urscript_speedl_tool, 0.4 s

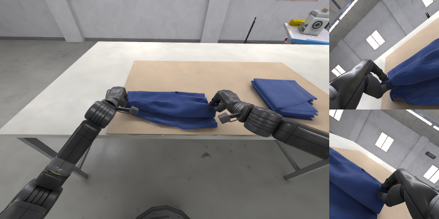R 222 385 404, -19 85 49, -9 -52 85, 0, tips 17 33 124, 22 48 125, 4 47 126, -13 47 122, -27 49 109. L -188 411 459, 0 84 54, 0 54 -84, 1, tips 15 -31 124, 21 -47 125, 8 -47 125, -12 -47 122, -28 -49 109. Base. Head -6 38. Camera 479, 1 72 69, 100 -1 0

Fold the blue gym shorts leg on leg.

speedl(in_tool([-0.003, -0.024, 0.008, -0.08, 0.03, -0.02]), a=5) # right
rq_move(255) # right
set_thumb([0.000, 0.000, 0.000]) # right
set_index([0.000, 0.000, 0.000]) # right
set_middle([0.000, 0.000, 0.000]) # right
set_ring([0.000, 0.000, 0.000]) # right
set_little([0.000, 0.000, 0.000]) # right
speedl(in_tool([0.000, 0.009, 0.001, 0.08, 0.00, 0.00]), a=5) # left
rq_move(255) # left
set_thumb([0.000, 0.000, 0.000]) # left
set_index([0.000, 0.000, 0.000]) # left
set_middle([0.000, 0.000, 0.000]) # left
set_ring([0.000, 0.000, 0.000]) # left
set_little([0.000, 0.000, 0.000]) # left
set_base([0.000, 0.000, 0.000])
set_head([0.00, 0.00])
